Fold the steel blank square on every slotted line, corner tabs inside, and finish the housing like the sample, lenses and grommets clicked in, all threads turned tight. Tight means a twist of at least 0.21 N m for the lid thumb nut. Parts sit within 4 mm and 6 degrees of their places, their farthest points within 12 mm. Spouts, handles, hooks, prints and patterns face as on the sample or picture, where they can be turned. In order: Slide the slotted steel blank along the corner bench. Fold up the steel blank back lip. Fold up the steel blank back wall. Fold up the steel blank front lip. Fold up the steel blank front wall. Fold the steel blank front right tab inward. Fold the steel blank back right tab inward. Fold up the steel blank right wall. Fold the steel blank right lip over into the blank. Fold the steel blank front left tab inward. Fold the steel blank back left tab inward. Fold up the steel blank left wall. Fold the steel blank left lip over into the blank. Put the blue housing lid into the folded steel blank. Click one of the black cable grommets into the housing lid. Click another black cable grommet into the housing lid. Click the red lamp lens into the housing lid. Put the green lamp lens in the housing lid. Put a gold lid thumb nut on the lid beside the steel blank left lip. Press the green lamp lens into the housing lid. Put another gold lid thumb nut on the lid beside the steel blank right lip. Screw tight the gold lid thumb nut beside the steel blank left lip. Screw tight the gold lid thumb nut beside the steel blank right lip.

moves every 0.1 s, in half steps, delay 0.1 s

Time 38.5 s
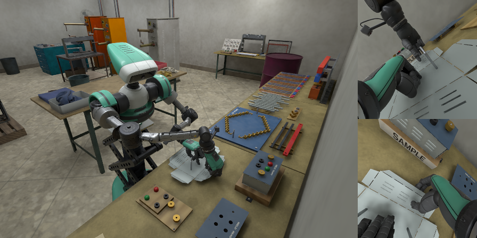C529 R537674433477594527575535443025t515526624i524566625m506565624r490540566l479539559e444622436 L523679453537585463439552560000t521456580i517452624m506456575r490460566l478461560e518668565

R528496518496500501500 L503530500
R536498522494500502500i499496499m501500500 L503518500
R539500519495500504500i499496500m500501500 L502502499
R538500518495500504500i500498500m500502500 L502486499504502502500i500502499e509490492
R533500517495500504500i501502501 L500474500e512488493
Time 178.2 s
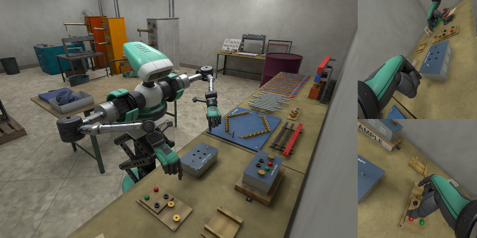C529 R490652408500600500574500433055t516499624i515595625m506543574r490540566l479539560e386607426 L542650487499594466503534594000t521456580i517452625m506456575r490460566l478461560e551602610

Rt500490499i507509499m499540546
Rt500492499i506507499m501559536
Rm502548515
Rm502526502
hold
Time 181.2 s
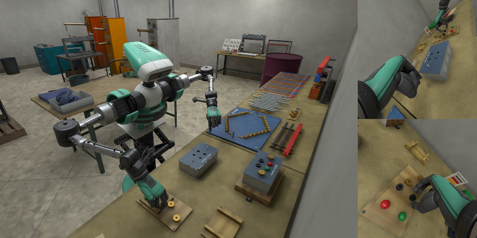C529 R475671384497600502585504448028t515525625i524568625m506569625r490540566l478539560e378614429 L542650488499594466503534594000t521456580i517452625m506456575r490460566l478461560e551602610

R500518503
R497510503
Ri501502501
Rt500506500i500497501m500495501
Ri500492501m500491501
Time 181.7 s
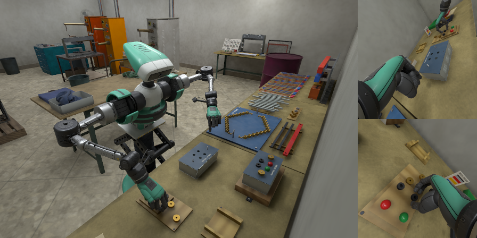C529 R475673384498600501585503447028t515525625i523567625m506568625r490540566l478539560e378615429 L542650488499594466503534594000t521456580i517452625m506456575r490460566l478461560e551602610

Ri500496500m500495500
Rt500500499i500494500m500495500
Rt500505499i500498499m500499499l501500499
Rt501507498i500497499m500498499r500500497l501500497
hold
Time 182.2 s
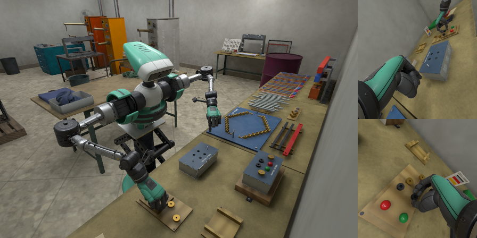C529 R475673384498600501585502447017t515530624i524564626m506560625r490540566l479539559e378615429 L542650488499594466503534594000t521456580i517452625m506456575r490460566l478461560e551602610

Ri500497499r500500497l501500497
Rr500500497l500500498
Rl500501498
Rt500505499r500501498
hold
R498504501r500501498l500501499
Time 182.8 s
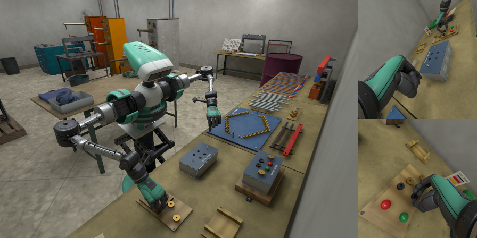C529 R475673384498600501585502447015t515531624i524563625m506560625r490540561l479540555e378615429 L542650488499594466503534594000t521456580i517452625m506456575r490460566l478461560e551602610

R498492501
R498476501
R500456500t501503500
R504436507
R510418518r500500501
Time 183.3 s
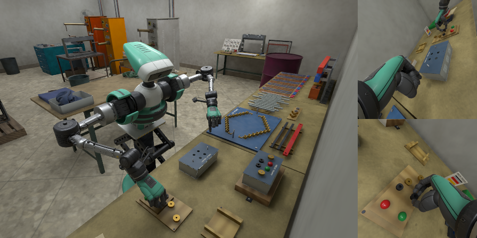C529 R475668384497600502585504448015t515532624i524563625m506561625r490541559l478541554e378615430 L542650487499594466503534594000t521456580i517452625m506456575r490460566l478461560e551602610

R526426541m500498499
R543458571500498500500
R557486590
R559498596e534474485 Le498500501
R559500596t500505499i499497500e541466481 Le498500501
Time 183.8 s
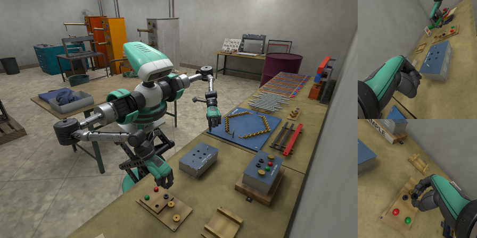C529 R483655397497600501585503448015t515531625i524563625m506560624r490541560l478541554e381612428 L542650488499594466503534594000t521456580i517452625m506456575r490460566l478461560e551602610

R559498596500498500500e548466483
R559502596t500506498r500500499e557466481
R561500595i500496499m500497499e568464482
R561498595e577460486
R559500599502498499500e586460491
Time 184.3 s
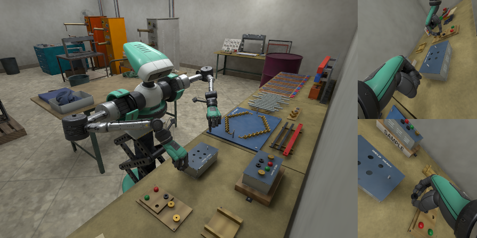C529 R499655422497600501586504449015t515532624i524563626m506560624r490541559l478541554e395602423 L542650487499594466503534594000t521456580i517452625m506456575r490460566l478461560e551603610

R561500598e590460495
R559498596e595464501
R558500595e597468507
R558500595500498500500e602470516
R549508581e588478518
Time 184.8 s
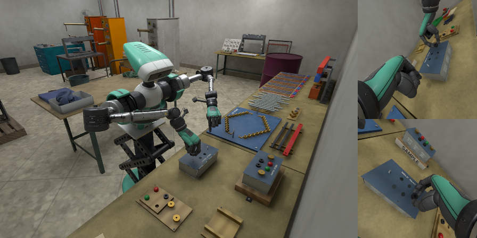C529 R515655448497600502586504449014t515532624i524562625m506560624r490541559l478541554e419592422 L542650487499594466503534594000t521456580i517452625m506456575r490460566l478461560e551603610

R532524554t501505499i499497499m500498500e564494514
R516528526m500499500e532504504
R505518509i499498499r500500501e515504503
hold
Rl500500501
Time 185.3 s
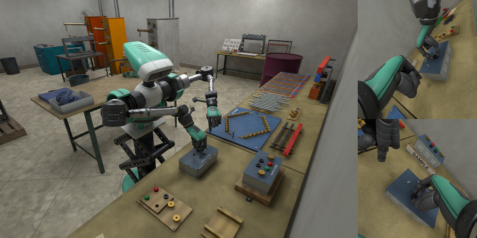C529 R523659460497600501587504450015t515532624i524562625m507560625r490541559l478541554e434590425 L542650487499594466503534594000t521456580i517452625m506456575r490460566l478461560e551602610

hold
hold
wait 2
R502494496
R503490495
R503496495
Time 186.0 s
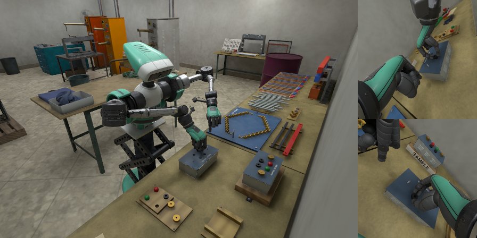C529 R523659460497600501587504450015t515532624i523563625m507560625r490541560l478541555e434590425 L542650487499594466503534594000t521456580i517452625m506456575r490460566l478461560e551603610

R502506499
R500512500
R500512500
R498508501
hold
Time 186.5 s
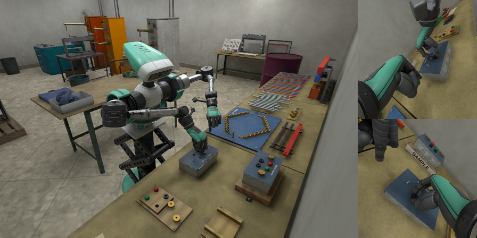C529 R524660459497600501587504450015t515532624i523563625m507560625r490541560l478541555e434591425 L542650487499594466503534594000t521456580i517452625m506456575r490460566l478461560e551603610

hold
hold
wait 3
Rt501502500i500499500
Rt500501500i500499500m500499500
Rt500499500i500501500m500501500
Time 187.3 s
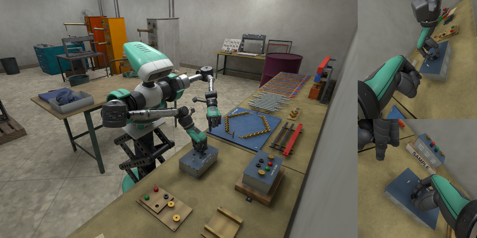C529 R524661459497600501587504450016t515531625i524563625m507560625r490541560l478541555e434591425 L542650487499594466503534594000t521456580i517452625m506456575r490460566l478461560e551603610

Rt500498500i500502500m500502500
Rt500498500i500503500m500503500
Rt500497500i500503500m500503500
Rt500496500i500504500m500506500r500500502l500500502
hold
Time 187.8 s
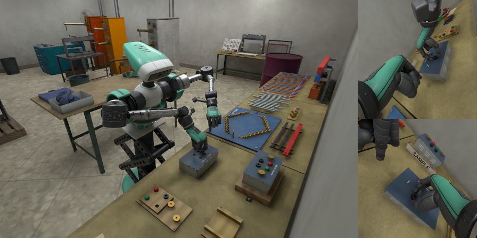C529 R524661459497600501587504450023t515528625i524566625m507564625r490541560l478541555e434591425 L542650488499594466503534594000t521456580i517452625m506456575r490460566l478461560e551603610

Rm500504500r500500503
Rt500499500l500500502
R499486498r500500502
R498462494500498500500r500500502
R484454474500494500500r500499502l501499502
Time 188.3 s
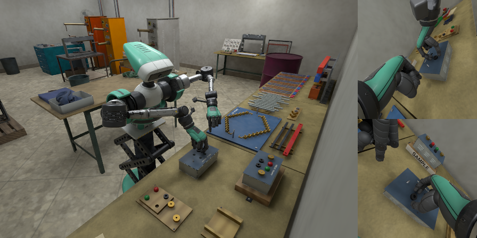C529 R524659459497600501587504450029t515525625i524569625m507569625r490541564l478540558e434591425 L542650487499594466503534594000t521456580i517452625m506456575r490460566l478461560e551603610

R464472441500486500500e422506484
R448490416500480500500l501499501
R443498407501478502500
R442500408501478502500
R443500407500478500500
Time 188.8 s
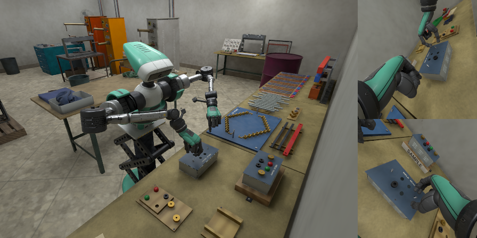C529 R513654441496600501593504464029t515525625i524569625m507569625r490540566l479539560e414594421 L542650487499594466503534594000t521456580i517452625m506456575r490460566l478461560e551602610

R443500407500478500500 L492502491498500501500
R443498407500478500500e425532513 L476504468497500500500
R443498407500478500500 L461508444496498501500
R443500407500478500500 L448512429494498499500
R443500407498478501500 L441512419492498499500
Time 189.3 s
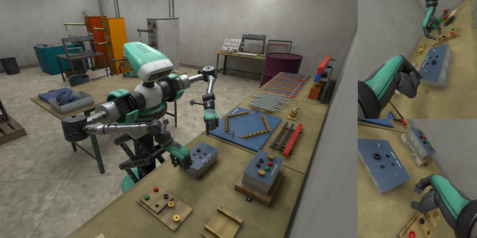C529 R498653417497600501598503482029t515525625i524569625m507569625r490540566l479539560e392605424 L536651479499593464502536593000t521456580i517452625m506456575r490460566l478461560e554601604

R443498407498478501500 L438512416492498499500e527520402
R449514417498480501500 L447516430493498501500e519526414
R459542432500484500500 L467528454493498501500e511536441
R471560456498488501500 L485532479e506534469
R487564482 L495518494
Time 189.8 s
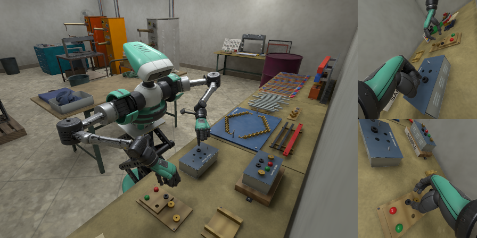C529 R484659396496600501600504499029t515525625i524569625m507569625r490540566l479539560e385610426 L524657463499591458501542591000t521456580i517452625m506456575r490460566l478461560e560606582

R497546497 L500502500
R500524500
R500504500
hold
hold
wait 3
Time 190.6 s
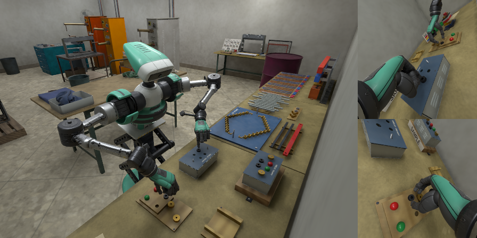C529 R483667395496600500600504501029t515525625i524569625m507569625r490540566l479539560e385612426 L523658462499591458501542591000t521456580i517452625m506456575r490460566l478461560e560608581

R500514500 L500508500
R500526503 L501514502
R500532503 L503518500
R500528500t500504500i500497500m500497500 L502516499
R500518500t500506500i500495500m500495500 L500516500
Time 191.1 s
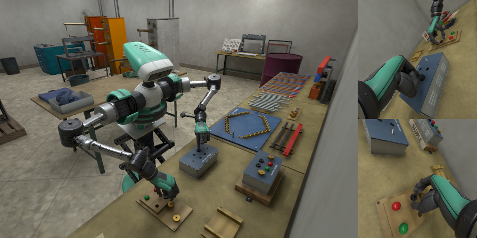C529 R483672395496600500600504501029t515525625i524569625m507569625r490540566l479539560e385612426 L524660462500591458501542591000t521456580i517452624m506456575r490460566l478461560e560610581

L498522501
Rt500505500i500495500m500495500 L499528498
Rt501500500i500495500m500495500 L500534497
Ri500494500 Li500502499
Rt501506498i500498499m500499499 L500528497i501503499
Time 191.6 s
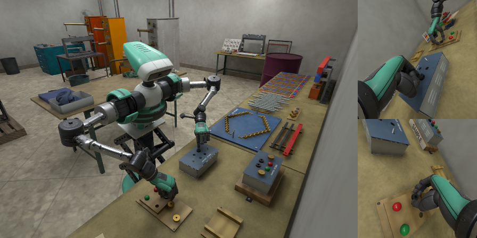C529 R484673396497600499600503501019t515529625i524563626m507562625r490540566l479539560e386612426 L524661463500590456501544590000t521456580i517450625m506456575r490460566l478461560e560612581

Rt500510498r500500497l500500498 L501506494i501503499
Rt500509498 L502482496i500502500
R497508497501500502500i499499500m499498499r500500497l500500497 L508462506i500503499e496458514
Rr500500497 L518450524503500500500i500503499
Rm500497499l500500498 L538468552506500501500i500501500
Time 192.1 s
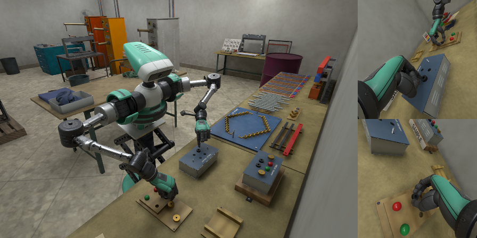C529 R484673395497600500600503501016t515531624i524562625m506562625r491540563l479539557e385613426 L525656464500591458501542591000t521456580i517453624m506456575r490460566l478461560e560608582

R499506498r499501498l500501498 L555490572508500501500i500499500
R500496497 L562502581510500499500
R500484497 L560504578510500499500
R502464499t499506499r500501499l500501499 L549502566i500501500
R500444503 L537500550506500501500
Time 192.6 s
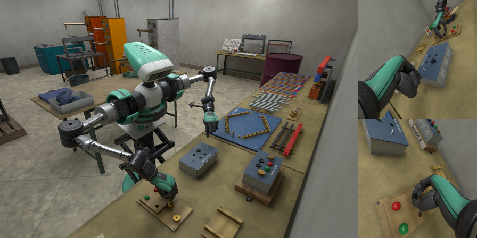C529 R484671395496600500600504501016t515532624i523563625m507563625r490541560l478540555e385612426 L539654482500593464501536593000t521456580i517453624m506456575r490460566l478461560e555602602

R505426512500502500500 L519502529i500500501
R515416524500506500500
R533438556500514500500e507482496
R549470581500520500500e515480493
R557492596500524500500e526478491
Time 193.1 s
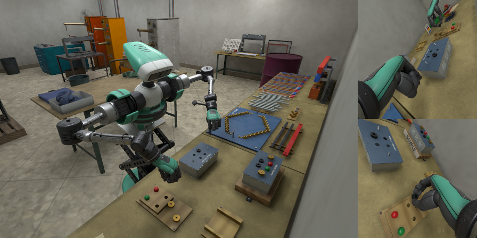C529 R488654403497600500600503493016t515532625i523563625m507563625r490542559l478541554e385610426 L542654487500594466501534594000t521456580i518453624m506456575r490460566l478461560e552603610

R558500600500526500500e539476488
R559500599500526500500e552468488
R558500598500526500500e564462486
R558500598502526499500e576460488
R559498599502524499500
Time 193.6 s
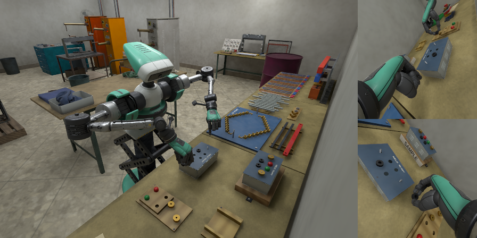C529 R504654429496600500596504471016t515532625i523563625m507563625r490542559l478541554e396602423 L543655487500594466501534594000t521456580i518453624m506456575r490460566l478461560e552603609

R558500600502524499500
R553504594500524500500
R541516568500518500500e583470509
R525530542502512499500
R510524518
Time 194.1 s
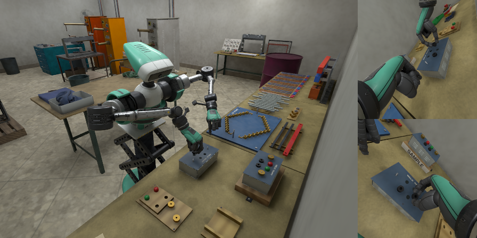C529 R517656450496600501589504454016t515532625i523563625m507563625r490542559l478541554e420592422 L543655487500594466501534594000t521456580i518453624m506456575r490460566l478461560e552603609

hold
hold
hold
hold
hold
hold
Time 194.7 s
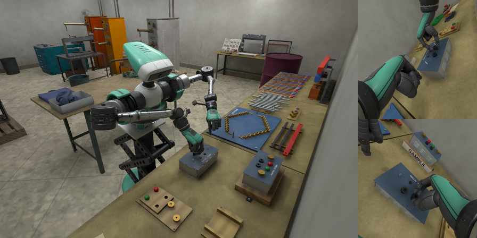C529 R518658452497600502588503453016t515532625i523563625m507563625r490542559l478541554e424592422 L543655487500594466501534594000t521456580i518453624m506456575r490460566l478461560e552603609

R498500501
R497502503
R497506503
R498510501
R498512501
R498512501
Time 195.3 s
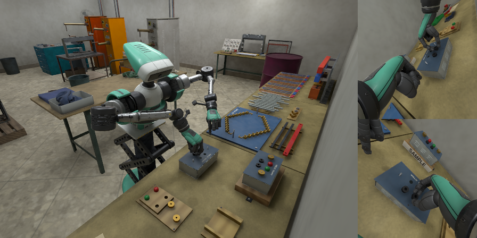C529 R518660452497600502588503453016t515532625i523563625m507563625r490542559l478541554e424593422 L542655487500594466501534594000t521456580i518453624m506456575r490460566l478461560e552603609

hold
R500504500
hold
hold
hold
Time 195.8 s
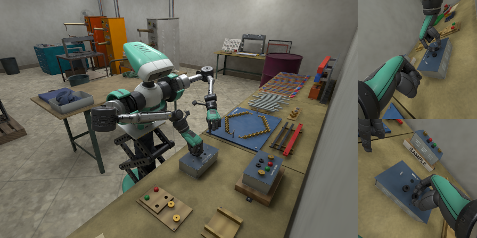C529 R518661452497600502588503453016t514532625i523563625m507563625r490542559l478541554e424593422 L542655487500594466501534594000t521456580i518453624m506456575r490460566l478461560e552603609

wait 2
Rt499503499m500498499
Rt500499500i500499500m500499500
Ri500501500m500501500
Rt500499500i500502500m500502500
Rt500498500i500503500m500503500
Rt500497500i500504500m500503500
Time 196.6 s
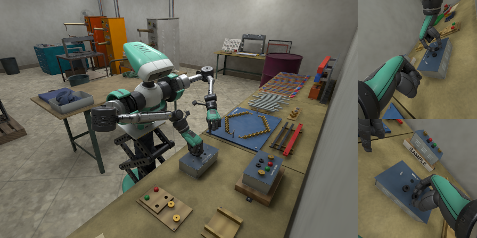C529 R518661452497600502588503453019t514530625i523564625m507564625r490542559l478541554e424593422 L542655487500594466501534594000t521456580i518453624m506456575r490460566l478461560e552603609

Rt500494500i500505500m500504500r500500502l500500502
Rt501496500i500503500
hold
Rr500500502l500500502
R499484498
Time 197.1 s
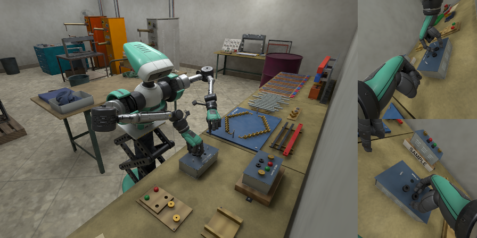C529 R518661452497600502588503453029t515525625i523568625m507569625r490542561l478541556e424593422 L542655487500594466501534594000t521456580i518453624m506456575r490460566l478461560e552603609

R497460497i501500500r500500502
R482452481500494500500r500500502
R455468452498486501500l501499501
R433486429500480500500r500500502e390532496
R422496419501476502500r500499501
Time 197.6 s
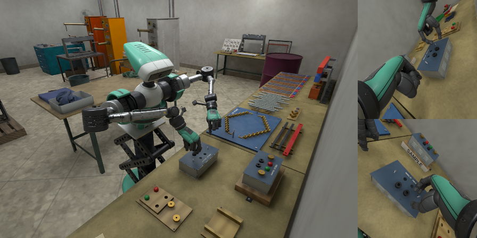C529 R511653446497600501591503458029t515525625i524568625m507569625r490541564l478540558e415594422 L543655487500594466501534594000t521456580i518453624m506456575r490460566l478461560e552603609

R422498419501474502500r500499501l500499501
R424502418500474500500r500499501
R425500419500476500500 L494500490
R422500419498476501500 L477498470497500500500
R424500418498474501500 L459496448
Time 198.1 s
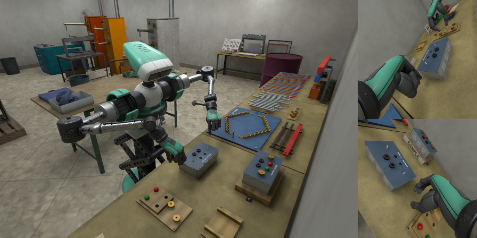C529 R491653425497600501598503479029t515525625i524568625m507569625r490540566l478539559e386607426 L541655486500594466501534594000t521456580i518453624m506456575r490460566l478461560e552602609

R422500416500474500500l501500500 L448496431494500499500
R429514424500476500500 L442496421493500501500
R443540438498480501500 L438496419493500501500
R464558460500486503500e486520512 L438496419493500501500e515512402
R482564481 L441496419492500499500e509512399
